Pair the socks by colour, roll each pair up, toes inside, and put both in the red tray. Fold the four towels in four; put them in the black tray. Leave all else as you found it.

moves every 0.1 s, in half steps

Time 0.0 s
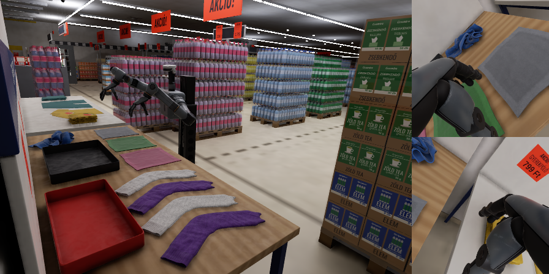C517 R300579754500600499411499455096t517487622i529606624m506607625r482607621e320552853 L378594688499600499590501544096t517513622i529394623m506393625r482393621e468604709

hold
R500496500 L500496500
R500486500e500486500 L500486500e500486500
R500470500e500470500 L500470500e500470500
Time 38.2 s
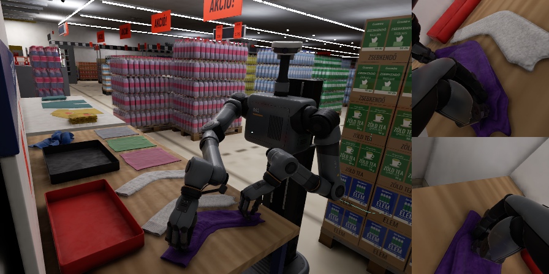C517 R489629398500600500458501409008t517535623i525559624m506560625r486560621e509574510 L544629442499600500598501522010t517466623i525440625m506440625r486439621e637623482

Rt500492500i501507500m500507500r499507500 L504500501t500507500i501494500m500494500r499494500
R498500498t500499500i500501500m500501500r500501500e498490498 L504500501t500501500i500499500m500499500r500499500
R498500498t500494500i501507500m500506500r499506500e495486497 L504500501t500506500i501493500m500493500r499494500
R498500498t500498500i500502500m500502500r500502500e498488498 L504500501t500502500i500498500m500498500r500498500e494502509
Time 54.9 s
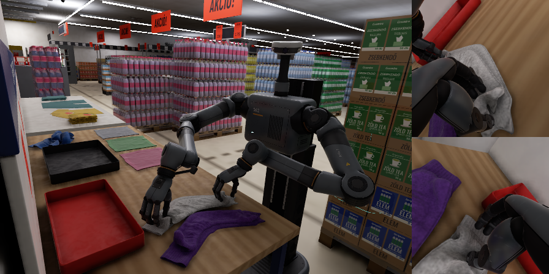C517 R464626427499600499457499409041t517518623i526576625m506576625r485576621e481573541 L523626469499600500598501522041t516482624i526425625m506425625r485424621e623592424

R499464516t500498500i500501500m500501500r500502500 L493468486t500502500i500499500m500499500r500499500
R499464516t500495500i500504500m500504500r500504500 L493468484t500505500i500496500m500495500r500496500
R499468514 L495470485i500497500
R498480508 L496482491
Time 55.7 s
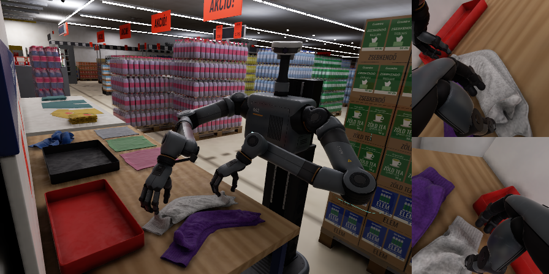C517 R464617431499600499457499410050t517513623i527580625m506580625r484580621e478570545 L521619465500600500598500522050t516487624i527420625m506420625r484420621e621589422

R491492523500494500500 L502500509500500502500e503536523
R482484545498488500500 L506502511499498504500t501501500i500499500m500499500r500498500e510570551
R480482557496484501500 L508504512e513572558
R484482558494484501500 L508506512497496504500t500502500i500498500m500498500e512556551
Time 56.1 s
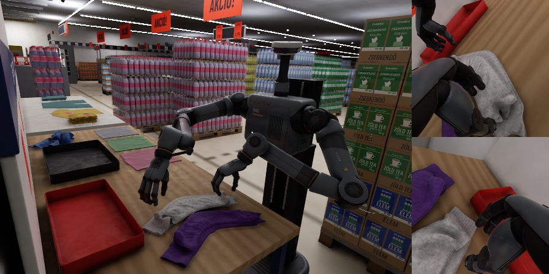C517 R460614441499600497466497406050t517513623i527580625m506580625r484580621e475568554 L523619467497600500597503523052t517487624i527419625m506419625r484418621e623600430

R486484556494482501500 L506508509r500499500e510540541
R488486559496482501500 L504506509499498504500t500502500i500498500r500499500e510528533
R490490559496482501500 L504506509m500499500e508518522
R491494562494482501500 L504508509500498502500r500499500
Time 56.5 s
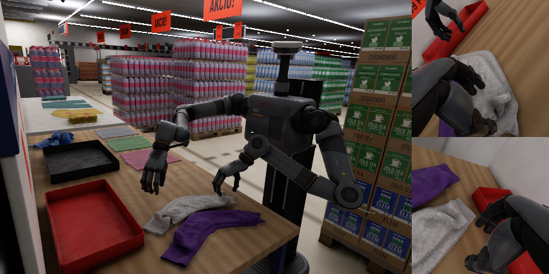C517 R458612453498600492479492402050t517513623i527580625m506580625r484580621e473566569 L524621469495600499597505525055t517489624i527417625m506417625r484418621e625607438

R493492564492480500500e501482574 L505508507
R494494568490478500500e505476577 L503510507500498502500
R498496571490478500500e510474580 L503512507
R503498574488478500500 L503514505
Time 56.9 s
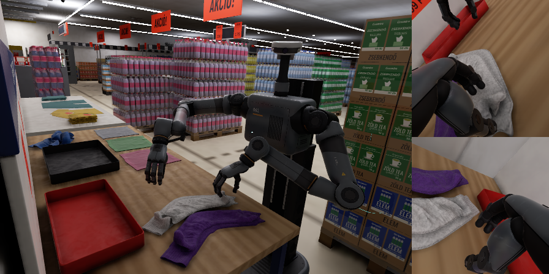C517 R457611468499599484496484401050t517513623i527580625m506580625r484580621e474562586 L524623470494600499596506526056t517489624i527417625m506417625r484417621e627608439

R505496575488478500500 L503514505500498502500
R507498575488476500500 L503514505
R508498569490476498500 L502514502
R510500561491476496500 L502514500
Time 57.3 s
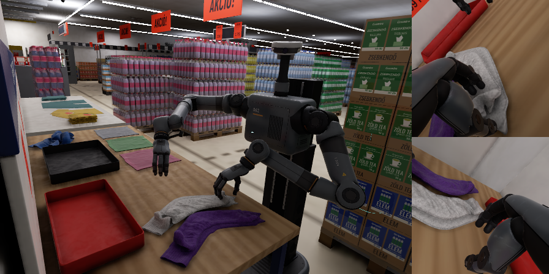C517 R459610484503597475513475404050t517513623i527580625m506580625r484580621e479556601 L525626471493600499596507527056t517489624i527417625m506417625r484417621e629608440

R509502553493478496500 L502512500
R508502549493478496500 L500512500
R509502547495478497500 L500510500
R511504543495478497500 L500510500
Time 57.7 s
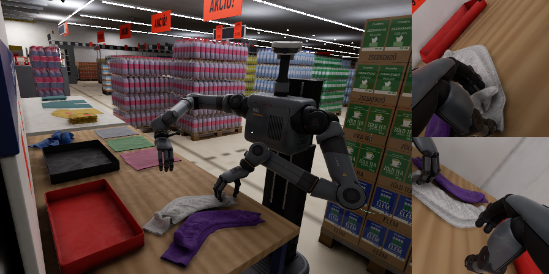C517 R461610494508595471528470409050t517513623i527580625m506580625r484580621e483555608 L525628471493600499596507527056t517489624i527417625m506417625r484417621e630609441

R512506539495478497500 L500510500
R511508537496480497500 L500508500
R514508533496480497500 L500508500
R515508528496482497500 L500508500
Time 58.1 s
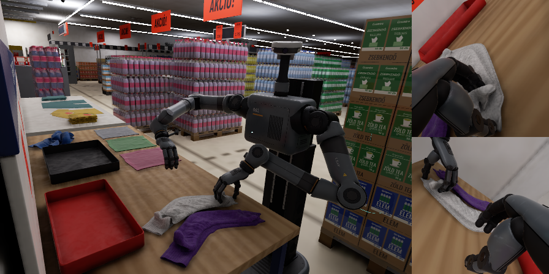C517 R464612502515594469541466415050t517513623i527580625m506580625r484580621e485556612 L525630471493600499596507527056t517490624i527417625m506417625r484417621e631609441

R509506516498488498500
hold
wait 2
Lt500497500i500503500m500503500r500502500
L498506500t500496500i500502500m500501500r501506500
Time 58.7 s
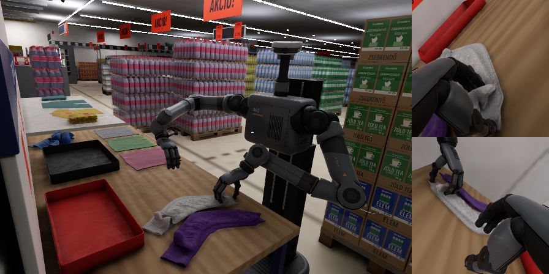C517 R465613504516594469544465417050t517513623i527580625m506580625r484580621e486557612 L525630471493600499596507527055t517489624i527418625m506417625r484417621e631609441

L496504497t500498500i500502500m500502500r500502500
L495504497t500495500i500505500m500505500r500505500
Lr500504500
L496504497t500492500i500505500m500505500r500505500
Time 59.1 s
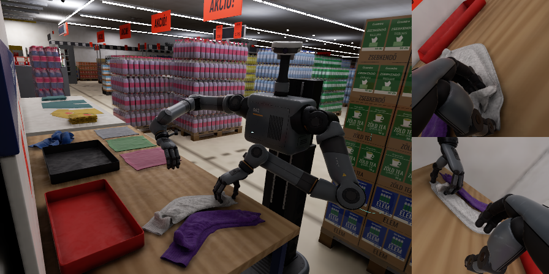C517 R465613504516594469544465417050t517513623i527580625m506580625r484580621e486557612 L524630471493600499596507527049t516487624i526422625m506422625r485423621e630609441

L496504497t501495500i500505500m500505500r500505500
L496504499t501493500i500505500m500505500r500505500
L496504499t501496500i500505500m500505500r500505500
L496504499t500493500i500505500m500505500r500505500
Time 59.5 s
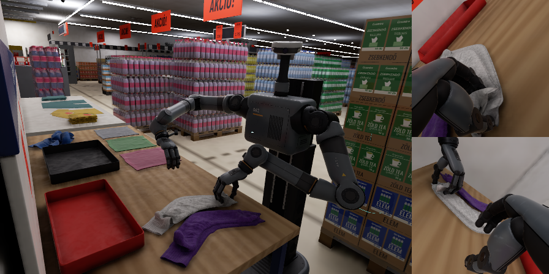C517 R465613504516594469544465417050t517513623i527580625m506580625r484580621e486557612 L523630471493600499596507527038t517482624i526428625m506427625r485429621e629609441

L496504499t500496500i500505500m500505500r500505500
L496504497t500493500i500505500m500505500r500506500
L496504497i500505500m500505500
L496504499t500493500i500505500m500505500r500506500
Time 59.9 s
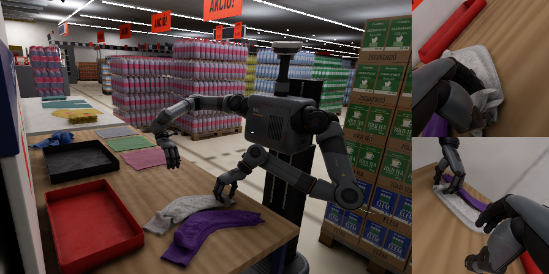C517 R465613504516594469544465417050t517513623i527580625m506580625r484580621e486557612 L522630470493600499596507527027t517476624i525433625m506433625r486435621e628609441

L496504499i500505500m500505500
Lt500493500i500505500m500506500r500505500
L496504497i499505500m500506500
Lt500495500i499506500m500506500r500505500
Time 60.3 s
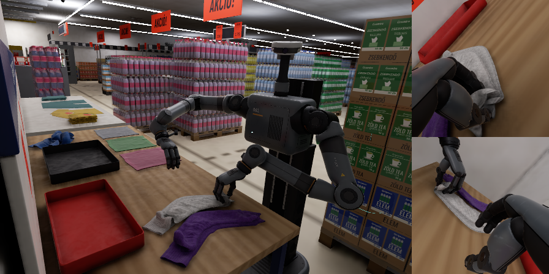C517 R465613504516594469544465417050t517513623i527580625m506580625r484580621e486557612 L521630470493600499596508527014t517469624i525439625m506439625r486441621e628609441

L498504498t500495500i499506500m500506500r501506500
L498504500t500495500i499506500m500506500
L498504500t500494500i499507500m500506500r501506500
Lt500493499i499507499m500506499r501506500
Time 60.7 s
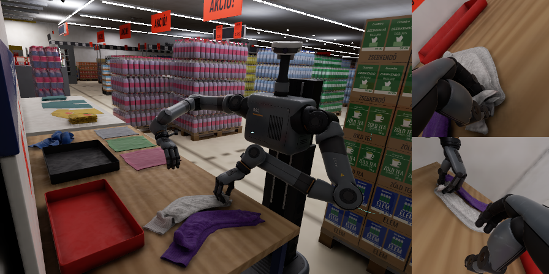C517 R465613504516594469544465417050t517513623i527580625m506580625r484580621e486557612 L520630470492600498596508527005t516466624i524444626m506445625r487447621e627609441

Lt500492499i499508498m500506499r501506500
Lt501494499i500505499m500502499
Lt502488496i499508497m500504498
Lt502481494i499511496m500506497
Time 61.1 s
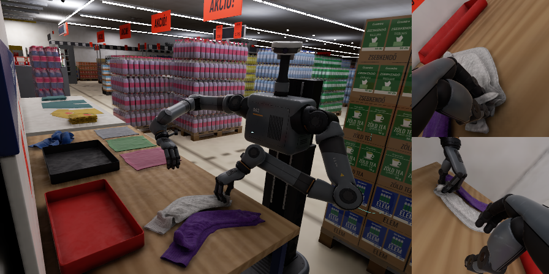C517 R465613504516594469544465417050t517513623i527580625m506580625r484580621e486557612 L520630470492600498596508527002t516466625i524447625m506446625r487452622e627609441

Lt503479493i499513495m500507497
hold
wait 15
L498496498502500492500
L493488496503500484500
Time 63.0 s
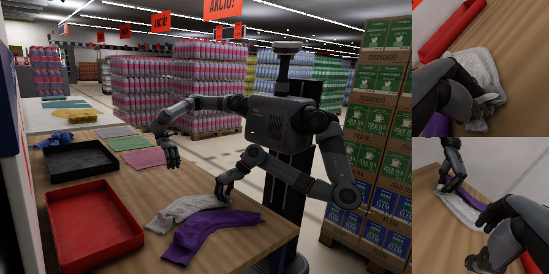C517 R465612504516594469544465417050t517513623i527580625m506580625r484580621e486557612 L521630470495600499596506527002t516465625i524448625m506446625r487452622e626609441

L490484498504500480500
L490480498506500481500
L490480498506500483500
L491480496504500482500
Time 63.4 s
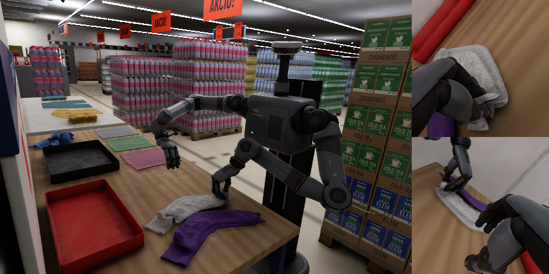C517 R465613504516594469544465417050t517513623i527580625m506580625r484580621e486557612 L519626469508600503596491527001t516465625i524448625m506446625r487452622e615609439

L491480496504500482500
L490482498505500485500
L496488499504500491500
L500494500501500496500
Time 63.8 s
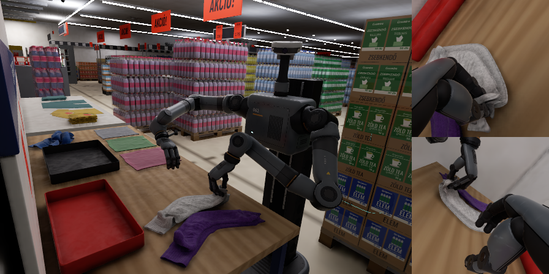C517 R465613504516594469544465417050t517513623i527580625m506580625r484580621e486557612 L518622469519598506594480526001t516465625i524448625m506446625r487452622e607608439

Lt503479493
hold
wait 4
L500500500
hold
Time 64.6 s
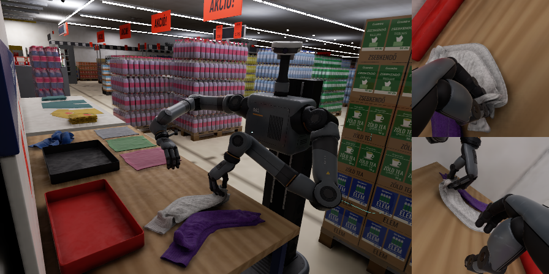C517 R465613504516594469544465417050t517513623i527580625m506580625r484580621e486557612 L518622469520598506594480527001t516465625i524448625m506446625r487452622e607608439

L496500499501500496500
L489498496505500485500
L481496494507500477500e446484495
L478496496508500473500e442470484
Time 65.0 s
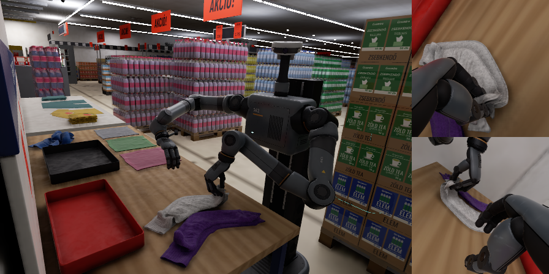C517 R465613504516594469544465417050t517513623i527580625m506580625r484580621e486557612 L515622468532594509591467526001t516465625i524448625m506447625r487452622e600606438

L478496496508500473500e445462478
L481498494508500473500e449458479
L481500494507500475500e453458482
L481500494507500477500e457458483
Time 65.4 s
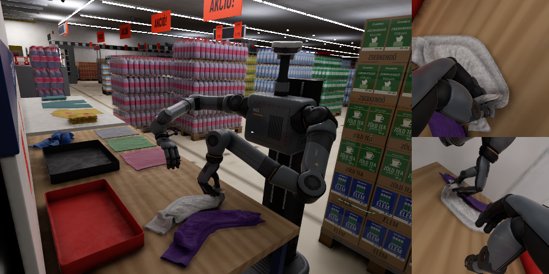C517 R465613504516594469544465417050t517513623i527580625m506580625r484580621e486557612 L512621467550585514582448523001t516465625i524448625m506447625r487452622e589598434

L481502494507500477500e458458485
L483502494507500477500e459458490
R500498500 L485504495507500477500e463460492
L485506495506500479500e464460495
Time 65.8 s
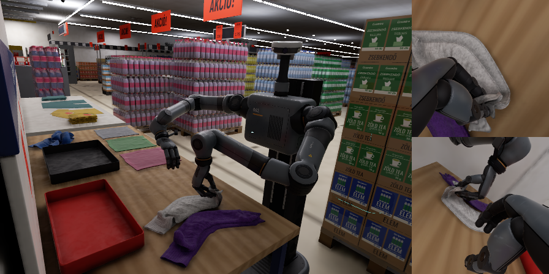C517 R465613504516594469544465417050t517513623i527580625m506580625r484580621e486557612 L508622466565574518571433520001t516465625i524448625m506447625r487452622e580588431

L483508494506500481500e464462499
L483512494506500481500e465464503
L485514495506498481500e464464505
L487514495504498480500e464464507
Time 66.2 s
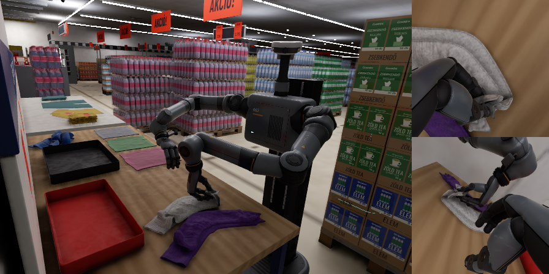C517 R465612504516594469544465417050t517513623i527580625m506580625r484580621e486557612 L505624465575562522560422517001t516465625i524448625m506447625r487452622e572580432

Re498494500 L489512496503500484500e469472510
L492506498e484486507
hold
L502500500500500500500
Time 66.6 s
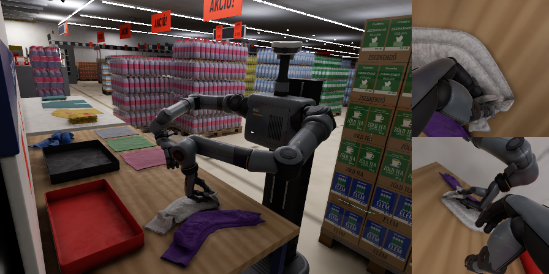C517 R465612504516594469544465417050t517513623i527580625m506580625r484580621e485556612 L504625465579558522556418516001t516465625i524448625m506447625r487452622e567576433

hold
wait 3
Lt503480493i499511496
Lt502485495i500506497m500503498r500497500e499492496
Lt501494498i500497500m500498499r499492500
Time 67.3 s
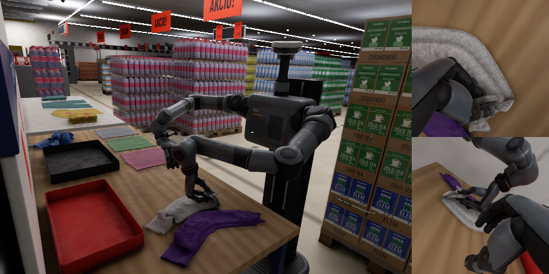C517 R465613504516594469544465417050t517513623i527580625m506580625r484580621e485556612 L504625465579558522555418516001t516465625i524449625m506447625r487452621e567576433

L498498498t501498499i501491501m500496500r499489501
Li501489501m500496500r499492500
Li501489500m500497500
Lt501498499i501491498
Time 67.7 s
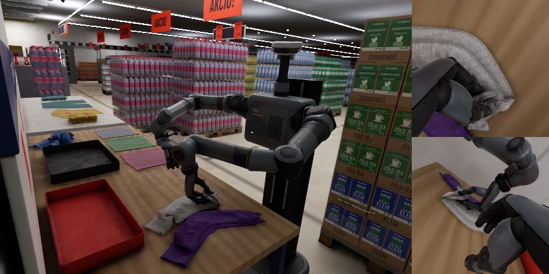C517 R465612504516594469544465417050t517513623i527580625m506580625r484580621e485556612 L504625465579558522555418516006t516464624i525441626m506442625r486442622e567575433

Lt501499500i500500499m500500499
Lt500503500i500501499m500498500r500498500
L500498500i500503500e499488496
L500496500t500505500i500499500m500496500r500496500e497480493
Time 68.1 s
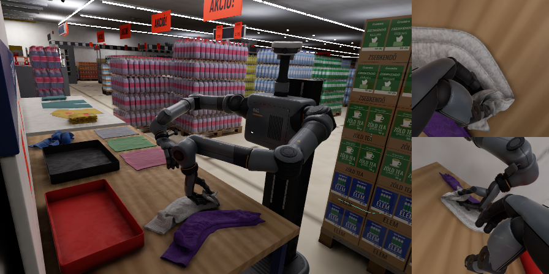C517 R465612504516594469544465417050t517513623i527580625m506580625r484580621e485556612 L504625465579558522555418515009t517465624i525440625m506440625r486441621e567574432

L500494500i500498500m500497500e499480494
L500492502t500503500i500497500m500497500r500496500e501484494
L500492500t500504500i500496500m500497500r500496500e499484494
L500490498m500497500e499484494
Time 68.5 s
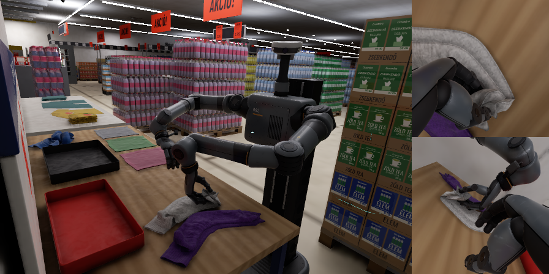C517 R465613504516594469543465417050t517513623i527580625m506580625r484580621e485556612 L504623465579558522555418516016t517469624i525437625m506437625r486436621e567570431

L496490497t500504500i500496500m500496500r500496500e496488499
L492488498e493488503
L486484497t500504500i500496500m500496500r500496500e487484505
L480482496e484478507
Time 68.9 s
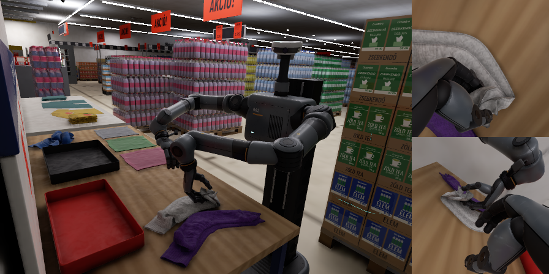C517 R465612504516594469544465417050t517513623i527580625m506580625r484580621e485556612 L502621464579558522555418516024t517473624i525433625m506433625r486432621e565567431

L475480493t500505500i500495500m500495500r500496500
L477480493
L488488498
hold
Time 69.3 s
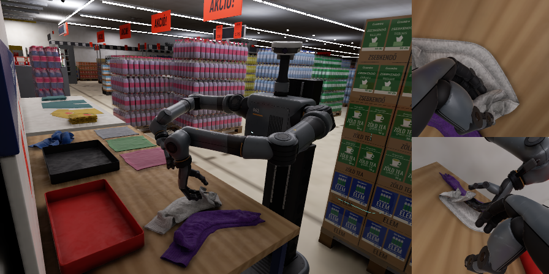C517 R465612504516594469544465417050t517513623i527580625m506580625r484580621e485556612 L498617464579557522555418515033t517478624i526428625m506428625r485428621e562564434

hold
hold
hold
hold
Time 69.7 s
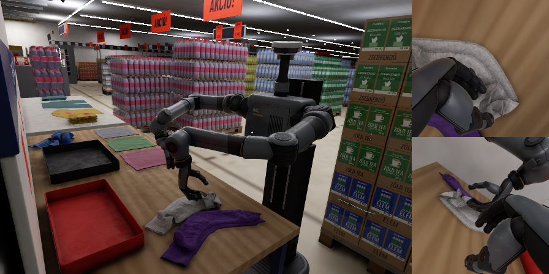C517 R465612504516594469544465417050t517513623i527580625m506580625r484580621e485556612 L498617463579558522555418515034t517478624i526428625m506428625r485428621e562564434

hold
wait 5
L504494501498500512500t500501500i500499500m500499500r500498500
L508488502493498523500t500502500i500498500m500498500
L512486502492498527500t500503500r500497499
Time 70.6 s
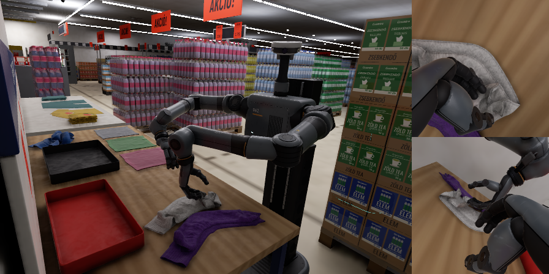C517 R465613504516594469543465417050t517513623i527580625m506580625r484580621e485556612 L498616464573565521562424518035t517479624i526427625m506427625r485427621e565564430

L512488502492500527500
L510490502493500525500t500502500i500498500m500498500r500498500
L509492504493500525500t500502500m500498500r500498500
L511492504493498525500t500502500i500498500m500498500r500498500
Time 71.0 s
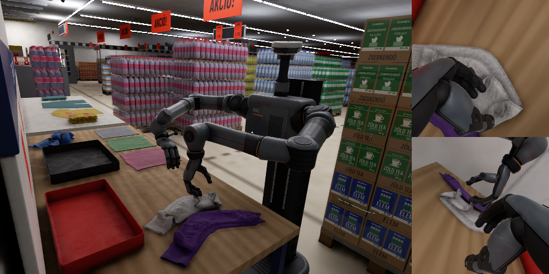C517 R465612504516594469544465417050t517513623i527580625m506580625r484580621e485556612 L500614464559579517576439522040t516481624i526425625m506425625r485425621e574564423

L514494503493498525500t500502500i500498500m500498500r500498500
L514496503493500525500t500502500i500498500m500498500r500498500
L511496504493500523500t500502500i500498500m500498500
L511498504493500523500t500503500i500498500m500498500r500498500
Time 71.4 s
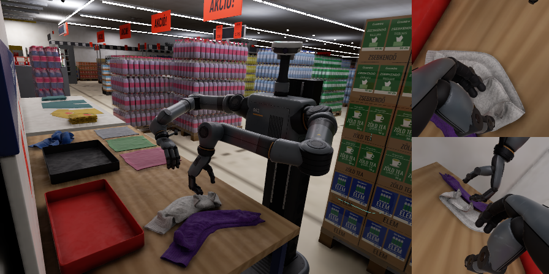C517 R465612503516594469544465417050t517513623i527580625m506580625r484580621e485556612 L502614465542590512586456526045t516483624i526423625m506422625r485422621e583565419

L513498505493500525500i500498500r500498500
L516500503493498525500m500499500
L518502504493498525500m500499500
L517504506492500527500i500499500r500499500
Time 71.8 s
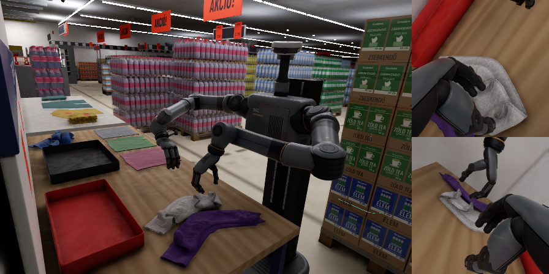C517 R465612504516594469544465417050t517513623i527580625m506580625r484580621e485556612 L505614465524597507592475528048t516486624i526421625m506421625r485421621e591567416

L517506506492500529500t501501500i500499500m500499500r500499500
L519508506492498531500m500499500e546514493
L521510506490498531500t500502500i500499500m500499500r500499500
L519512506490500527500t500501500
